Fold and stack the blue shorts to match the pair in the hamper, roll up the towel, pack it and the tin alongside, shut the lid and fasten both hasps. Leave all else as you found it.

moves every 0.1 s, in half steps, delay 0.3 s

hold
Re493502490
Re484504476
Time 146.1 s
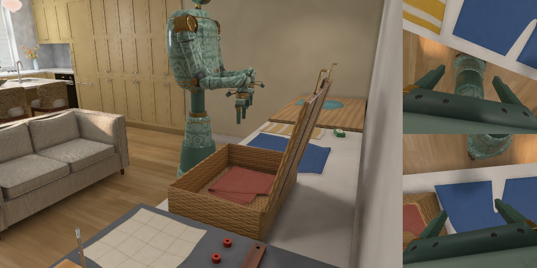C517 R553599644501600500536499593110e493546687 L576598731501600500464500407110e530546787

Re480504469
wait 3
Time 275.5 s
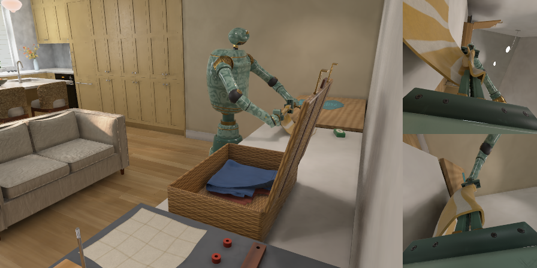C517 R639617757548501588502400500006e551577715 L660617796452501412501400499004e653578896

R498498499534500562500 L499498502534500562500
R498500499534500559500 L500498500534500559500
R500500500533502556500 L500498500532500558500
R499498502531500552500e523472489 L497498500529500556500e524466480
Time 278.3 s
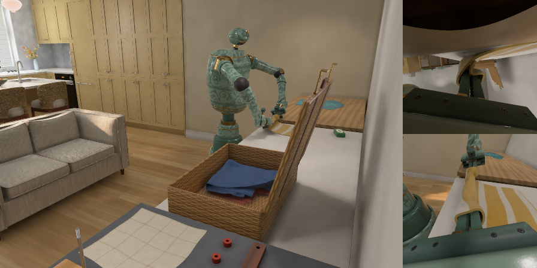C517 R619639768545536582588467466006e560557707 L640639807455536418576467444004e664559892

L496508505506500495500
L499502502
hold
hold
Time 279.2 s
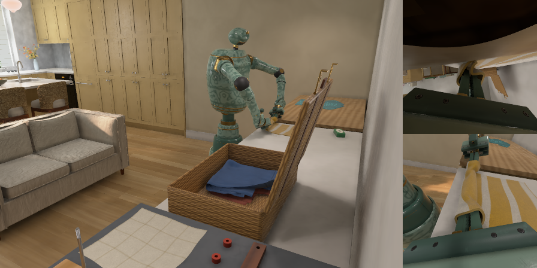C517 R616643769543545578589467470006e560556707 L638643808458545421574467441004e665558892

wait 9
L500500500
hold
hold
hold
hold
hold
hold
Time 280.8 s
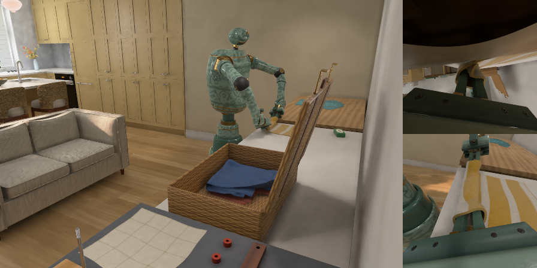C517 R616643768543546578589466470013e559556707 L638643808457545422573467441013e665558892

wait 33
R497496498 L501496506
R496494492 L503494510
R492490487 L507492515
R490488483 L510488517
R487488481 L510486520
R488486479 L511486523
R486486478 L512486524
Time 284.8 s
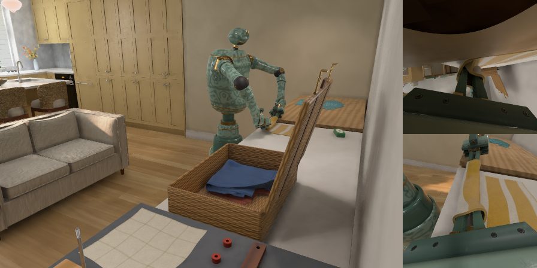C517 R615642767543546578589466470013e558555706 L639642810457545422573467441013e665557893

R485484477 L515484523
R484484474 L514486525
R483486475 L513486527
R488486479 L511486523
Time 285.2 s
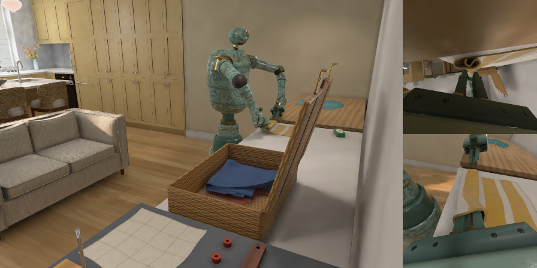C517 R613639762543546578589466470013e556552704 L641639815457545422574467441013e666553897

R490488483 L509488519
R493492490 L505492511
hold
hold
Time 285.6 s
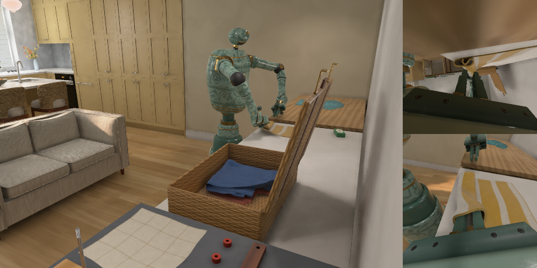C517 R610636757544546578589466470013e552548702 L644636820457545422573467441013e666549900

R500500500 L500500500
L498498499500500500517
L487484493
L475468487500500500535
L470462483
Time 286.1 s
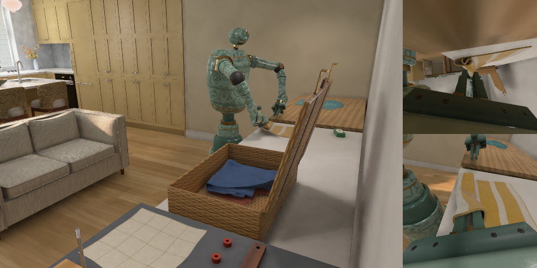C517 R609635756543546578589466470013e552547702 L645635821457545422573467441013e666548901

L472464484496502495505
L483478490482518467500
L492492497466536438505
L499498502458544425500
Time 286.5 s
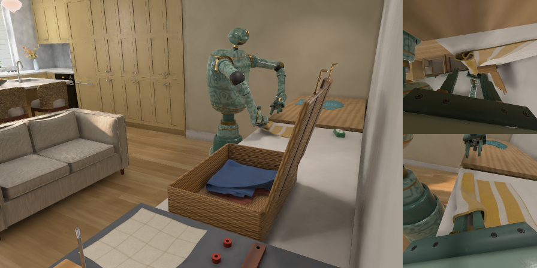C517 R609635756543546578589466470013e552547702 L641630819457545422573467441049e666545903

L499498502457546422505
L500500500457546422500
L500500500456546424505
L502500501456544424500
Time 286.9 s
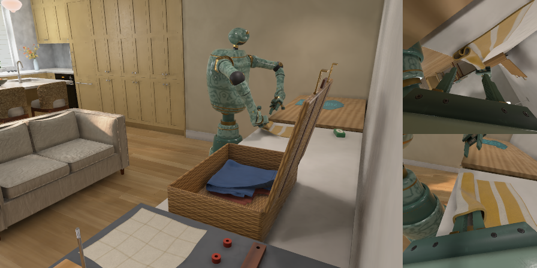C517 R609635756543546578589466470013e552547702 L638627817458545422541433439059e664547907

L499500502456544421505
L499500502456546421500
L500498500457546422505
L500498500457544422500
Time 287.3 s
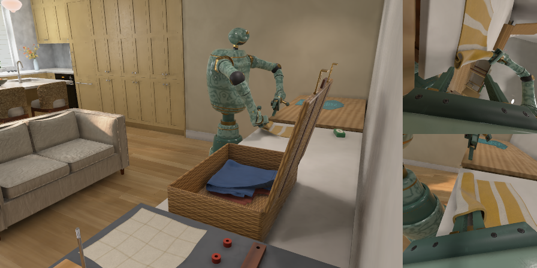C517 R609635756543546578589466470013e552547702 L639627817457545422477411461069e662551911

L499500502457544422505
L499500502457546422500
L500498500456546424505
L500500500456544424500
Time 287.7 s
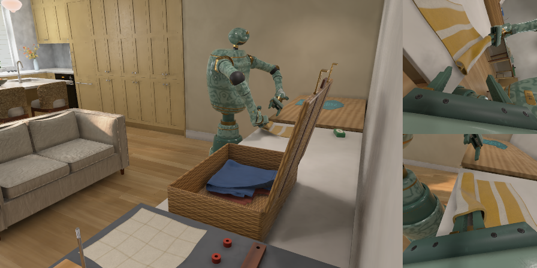C517 R609635756543546578589466470013e552547702 L639627817458546422424436504079e659554915

L499500502457544422500
L499498502456546421500
L500498500456546421500
L500500500456544421500
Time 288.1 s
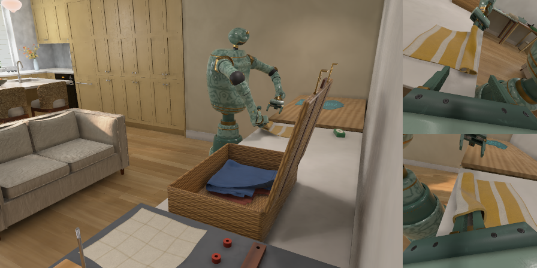C517 R609635756543546578589466470013e552547702 L639627817457545422411493545089e656558918

L500500500456544424503
L500500500457546422500
L500500500457546422500
L498498499456546421500
